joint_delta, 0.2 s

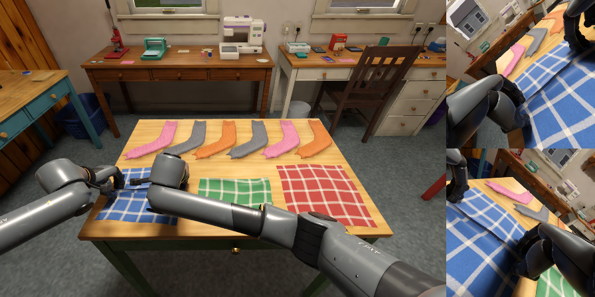R joints 48 9 -62 84 12 -85 74, 578 106 132, -2 0 -100, 100 -3 -2, 29, tips 17 25 124, 26 70 125, 6 70 125, -13 40 67. L joints 23 73 -44 111 41 -46 45, 585 306 131, 2 0 -100, -99 13 -2, 24, tips 17 -26 123, 25 -66 124, 6 -67 124, -13 -41 62. Torso joints 590. Base. Head -5 41. Camera 133 -8 688, 75 -7 -66, -9 -100 0

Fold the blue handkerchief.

R501499500494502503499489t500506500i499494500m500494500r500500501 L500498499497498501500484t501488498i499507499m500507498r500500498 B500500500
